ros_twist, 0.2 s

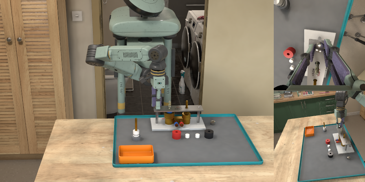R 625 36 115, 0 0 -100, -99 -11 0, 23. Base. Camera 2307 -104 879, -92 2 -38, 3 100 0

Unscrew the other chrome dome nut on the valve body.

twist: {linear: {x: -0.003, y: 0.001, z: 0.001}, angular: {x: 0.00, y: -0.01, z: 0.56}}
gripper: {position: 0.000}
cmd_vel: {linear: {x: 0.000, y: 0.000}, angular: {z: 0.00}}
